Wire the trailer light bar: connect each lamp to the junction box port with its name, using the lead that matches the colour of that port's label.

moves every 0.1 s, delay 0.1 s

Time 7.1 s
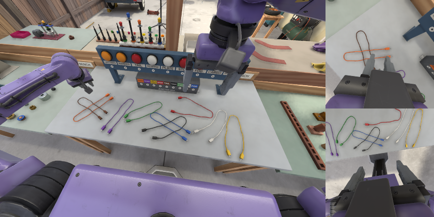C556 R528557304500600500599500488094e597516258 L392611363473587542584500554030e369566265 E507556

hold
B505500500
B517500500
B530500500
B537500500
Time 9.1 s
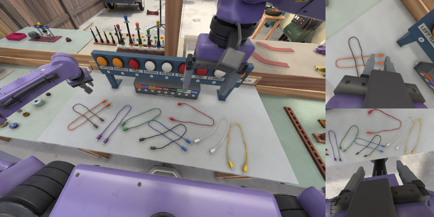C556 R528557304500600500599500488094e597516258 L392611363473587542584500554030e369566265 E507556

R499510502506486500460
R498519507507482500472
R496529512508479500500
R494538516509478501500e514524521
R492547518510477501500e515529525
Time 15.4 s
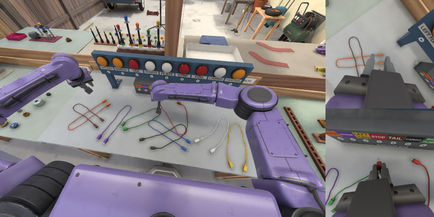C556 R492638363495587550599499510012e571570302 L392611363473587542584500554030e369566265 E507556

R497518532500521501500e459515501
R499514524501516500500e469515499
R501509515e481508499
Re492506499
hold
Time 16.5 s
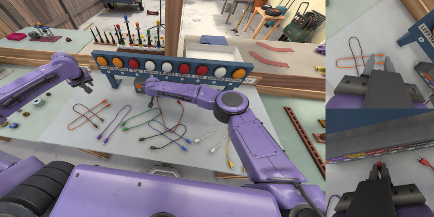C556 R491644374508586550599500486012e555576302 L392611363473587542584500554030e369566265 E507556

R501500509
R502500510
R502500510
hold
hold
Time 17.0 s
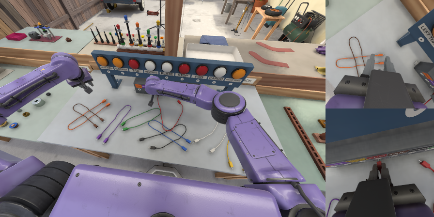C556 R491644378508586550599500485012e553577302 L392611364473587542584500554030e369566266 E507556

hold
hold
hold
R502500510
R503500515
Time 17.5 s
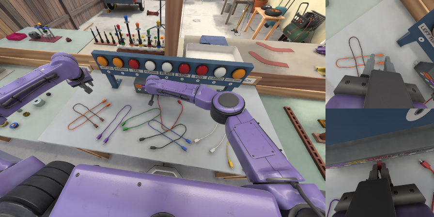C556 R491644378508586550599500485012e552577303 L392611364473587542584500554030e369566266 E507556

R503500517502500500500
R503501516504500500500
R503501514506500500500
R503501514508500500500
R503501514509500499500
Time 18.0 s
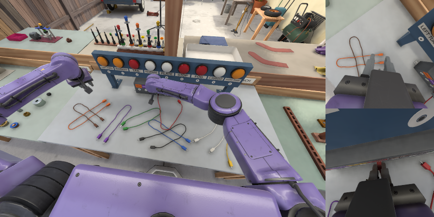C556 R491644381508586550599500485013e550578304 L392610364473586542584500554030e369566267 E507556

R503501513510500499500
R503501511506500499500
R502501509501500500500
R502501506497500501500
R501500504495500501500
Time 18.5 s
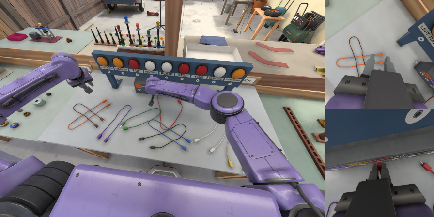C556 R491644381508583555599500486012e552577303 L392610364473586542584500554030e369566267 E507556

hold
R501501504
hold
hold
R501501504500500500517
hold
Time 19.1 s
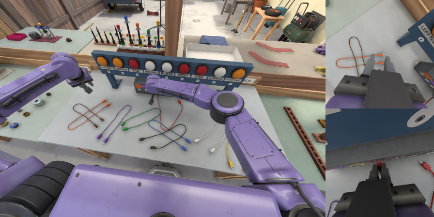C556 R491644380508586551599500486012e552576303 L392611364473587542584500554030e369566266 E507556

hold
hold
R500498497
R500492489500498500500e513497501
R501485479500495500500
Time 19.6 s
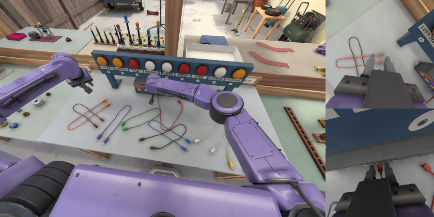C556 R492644380508586551599500486029e551576302 L392611363473587542584500554030e369566265 E507556

R509473471500490500500
R521464467500485501500
R538463469499481500500e573473493
R553470475499479500500e581483486
R563483481498478500500e582493479
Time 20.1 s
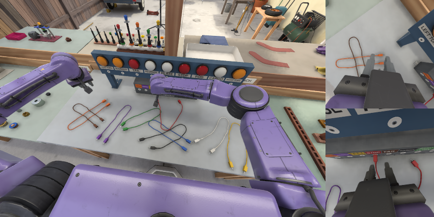C556 R497634371500586552600500499029e568569302 L392611363473587542584500554030e369566265 E507556

R568496486499477500500e579503473
R567511488499477500500e573511468
R563524489499476500500e564518466
R550532496499478500500e543522474
R534535503499482500500e524522484
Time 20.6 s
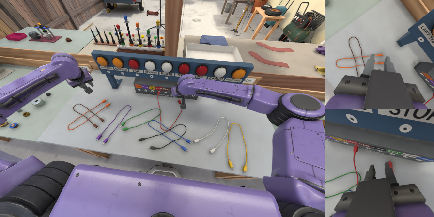C556 R521633365485586548595500530029e598570293 L392611363473587542584500554030e369566265 E507556

R519527507500488500500
R509517506500493499500
hold
hold
hold
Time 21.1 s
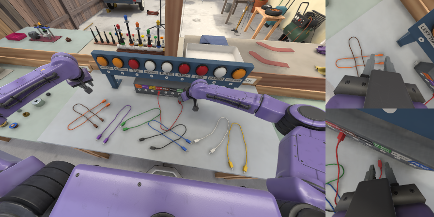C556 R530643366477587544589500546029e605575288 L392611363473587542584500554030e369566265 E507556

hold
R500501500
hold
R498508501
R496520504501501501500
R495529505
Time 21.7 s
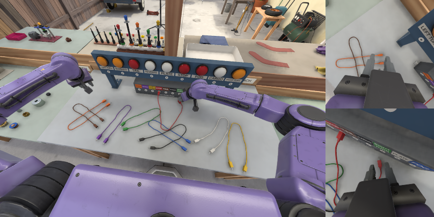C556 R530643366477587544589500546029e604576288 L392611363473587542584500554030e369566265 E507556

R496530505
R498522503e495513502
R500515500
hold
hold
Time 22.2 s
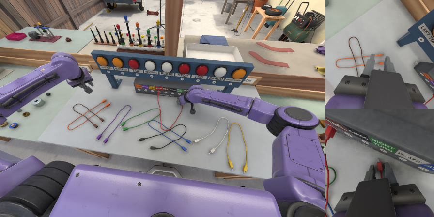C556 R529653368477586545589500545029e602580290 L392611363473587542584500554030e369566265 E507556

R500501500
hold
R500500500500500500471
hold
hold
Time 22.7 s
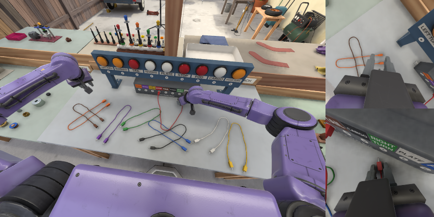C556 R529654368477586545589500545013e602581290 L392611363473587542584500554030e369566265 E507556

hold
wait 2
R499489496500502500500
R498477491500504500500
R498459488500507500500e507480497
R498447487500510500500e507474497
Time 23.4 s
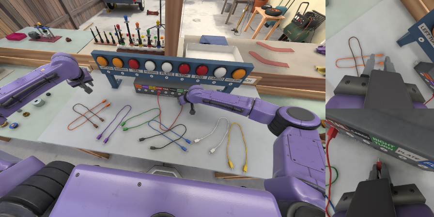C556 R528650366478586546590500543012e602580289 L392611363473587542584500554030e369566265 E507556

R497437489500514500500e504469498 Le500500500
R496434490499517500500e498465501
R495437487499519500500e496465501
R494443484499521500500
R495455488499523499500
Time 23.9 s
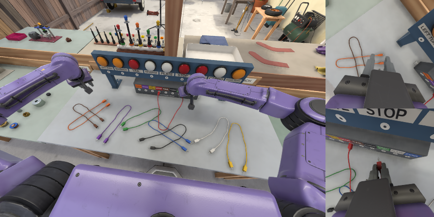C556 R527627362487586549597501524012e604568289 L392611363473587542584500554030e369566265 E507556

R497467499499524499500
R500480520499524499500
R503490538499522500500e468493517
R504496543500517500500e471501516
R504499537500512500500
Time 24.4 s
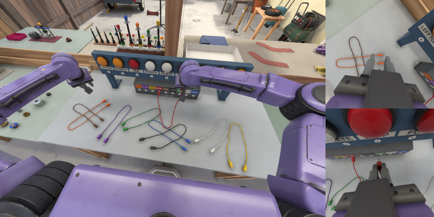C556 R527616366503587549600500493012e596558292 L392611363473587542584500554030e369566265 E507556

R503500523
R502500511
hold
R501500501
hold
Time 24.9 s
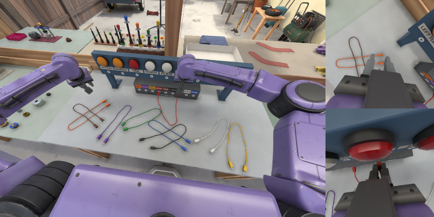C556 R528616374507587549599500485012e589559296 L392611363473587542584500554030e369566265 E507556

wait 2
R500499503501500500500
R501499506502500500500
R501499509
R501500509502500500500
R502500510
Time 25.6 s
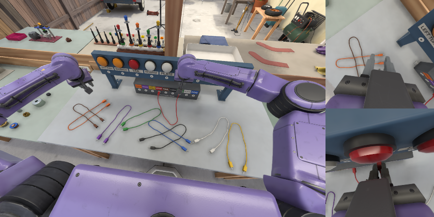C556 R528616375507586550599500485012e589559296 L392611363473587542584500554030e369566265 E507556

R502500509
R502500508
hold
hold
hold
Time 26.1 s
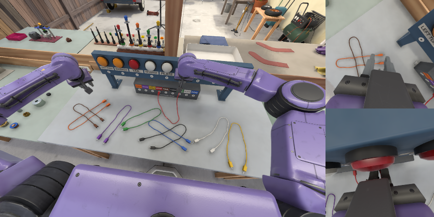C556 R528616378507586551599500485012e588560297 L392611364473587542584500554030e369566266 E507556

R502500508500500500500
R502500513
R503500515501500500500
R502500515504500500500e497505502
R502500513506500499500e501505500
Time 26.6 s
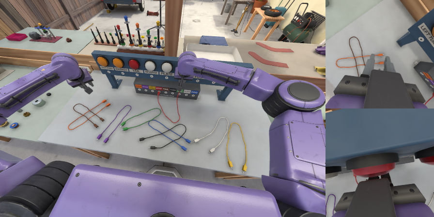C556 R528616380507587550599500485013e587560298 L392611364473586542584500554030e369566266 E507556

R502500512507500499500
R502500508504500500500
R501500504501500500500
hold
R501500504500500500500
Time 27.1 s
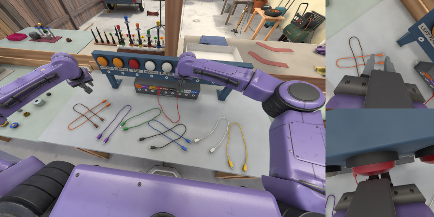C556 R528616380507586551599500485012e587560298 L392611364473587542584500554030e369566266 E507556

hold
R501500504
hold
hold
R501500504501500500517
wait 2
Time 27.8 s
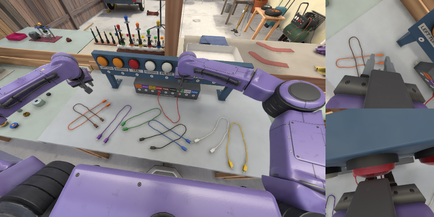C556 R529615380508586551599500485029e587560297 L392611364473587542584500554030e369566266 E507556

hold
R499499496500497500500
R497497489500493500500
R494494479500488500500
R489491469500482500500e523498489
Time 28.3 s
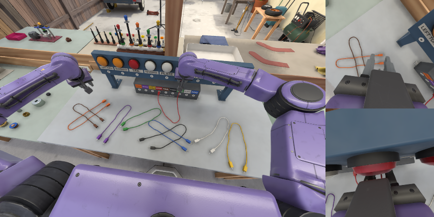C556 R528615378505586551599500489029e588560296 L392611363473587542584500554030e369566265 E507556

R482491462500478500500e524500488
R474493458499475500500e520502490
R468497457499474500500e515502492
R462499457499474500500e508502496
R458502457499474500500e503504499
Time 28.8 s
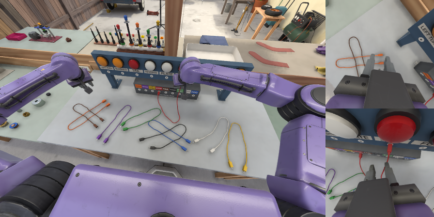C556 R519613364490586551598500520029e596560292 L392611363473587542584500554030e369566265 E507556

R453504457499474500500e497505503
R450507457500474500500e492508506
R446509458500474500500
R444511460500474500500
R442512461499474500500e477511513
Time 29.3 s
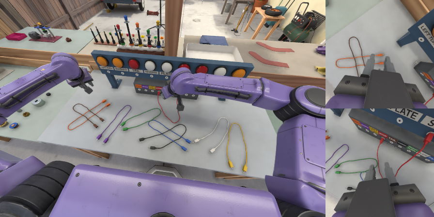C556 R501615347474586544585500552029e595562294 L392611363473587542584500554030e369566265 E507556

R442515463499474500500
R442517464499474500500
R442518466500474500500e467517513
R443519467500474501500e465521512
R444520470500474501500e462524511
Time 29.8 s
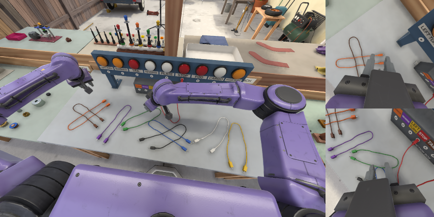C556 R478621333461586531562500579029e583566299 L392611363473587542584500554030e369566265 E507556

R446521472500474501500e462522509
R450522474500474500500e463524506
R453524476500474500500 Le500499500
R457524479500474500500
R462526482500474500500
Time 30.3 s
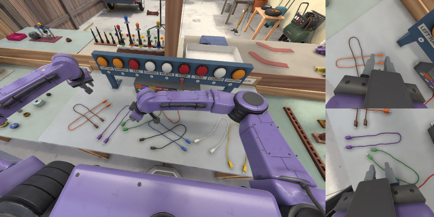C556 R457630322452587515530500595029e568576302 L392612363473587542584500554030e369566265 E507556

R467525486500474500500
R473525489500474501500
R480523492500475501500
R488520495500478501500
R493515497500483500500
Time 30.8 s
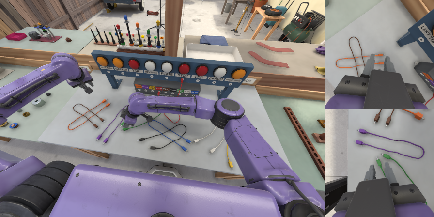C556 R446640317450586497495500600029e556585302 L392611363473587542584500554030e369566265 E507556

R497510498e493512497
R499505499501495500500
hold
R500500500
hold
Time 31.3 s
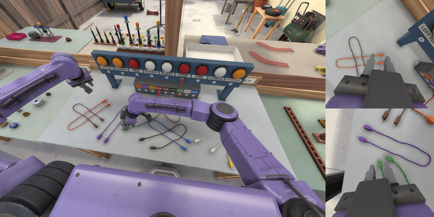C556 R444643316450586492483500599029e553589300 L392611363473587542584500554030e369566265 E507556

hold
R497513499499494501500
R495525498499489501500
R495531498499489501500
R497527499
R499518500e496512495
